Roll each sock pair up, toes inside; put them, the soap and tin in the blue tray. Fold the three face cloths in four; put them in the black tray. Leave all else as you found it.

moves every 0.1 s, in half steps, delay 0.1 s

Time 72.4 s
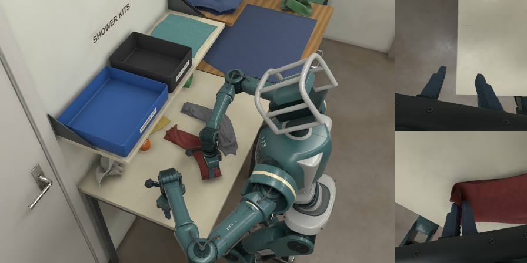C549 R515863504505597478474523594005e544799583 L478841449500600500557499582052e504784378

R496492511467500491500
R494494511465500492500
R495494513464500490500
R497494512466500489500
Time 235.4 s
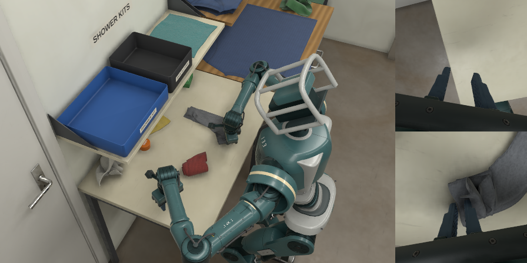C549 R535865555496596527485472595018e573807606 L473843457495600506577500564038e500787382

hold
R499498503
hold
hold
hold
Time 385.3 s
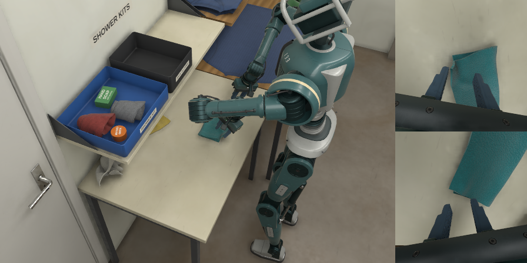C549 R549854612467594512409471470034e601769663 L528855559468594514434467568044e505762504

R509482523497496490500 L488488494489530492500e493482477
R508480521497496490500 L488488494489530492500e493482477
R509482523497496490500 L488488494490530494500e495484480
R507482523497494490500 L489488496490530494500e496486482
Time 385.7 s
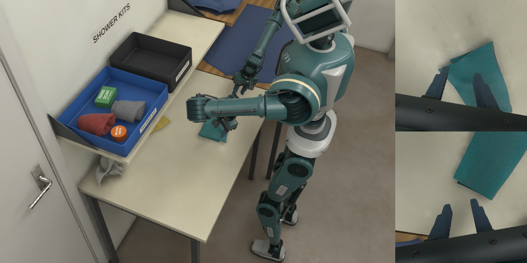C549 R550850618474596508408478467034e604762666 L525852558477596513452477585044e504757501

R507482523497494490500 L488490499492530493500e496482487
R509484523497494490500 L488492499493530495500e496488482
R509486523498494492500 L488494499495532494500e499498479
R508486525498494492500 L487498502495532494500
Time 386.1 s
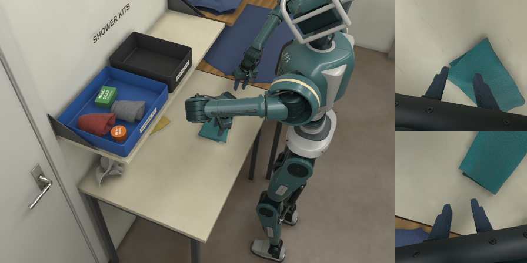C549 R552846622480598506408483464034e607757669 L523850558483598512469483593044e503754497

R508486525497494490500 L488500503497532495500
R506486526497492490500 L489500505497532495500e499496494
R508488525498492492500 L487500504497532495500e500504487
R508488525500492491500 L488502503497532495500e500502491
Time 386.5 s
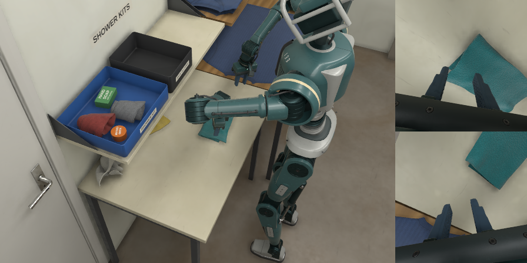C549 R554843627486599503409489460034e610753670 L521850558490599513491487599044e503752495

R508488525500494491500 L488502503497532495500
R508488525498494492500 L487500506497532495500
R508486525497492490500 L487500504497532495500
R505486524497492490500 L488500503497532495500
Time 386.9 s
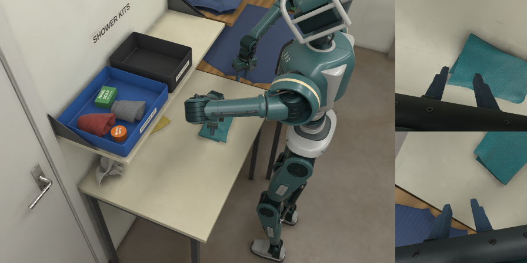C549 R556840633493600501411495455034e612750671 L518850559498599512517489598044e502752494

R505488524500494491500 L488500503497530495500
R507490519499494494500 L488500503498526496500
R505492515500496496500 L493500503499520498500
hold
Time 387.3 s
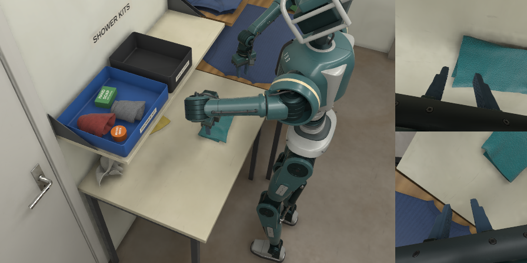C549 R557838637499600500413499451034e614748672 L516850560503599510535489593044e502750495

R501500502499500498500
hold
hold
hold
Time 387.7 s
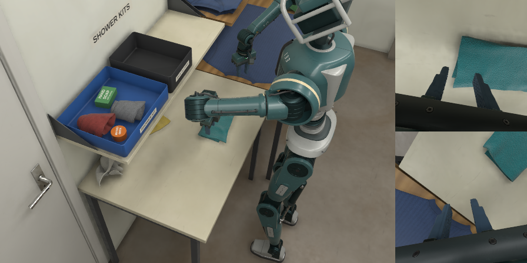C549 R557838638500600500413500450034e615748672 L515850560504599510539489592044e502750496

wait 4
R497508490501506502494 L504502498499494498492
R496516478499512503500 L509504496499488498500
R493524463499520503500 L516506492500480500500e501514488
R490528456498526505500 L522508490498476501500e502526481
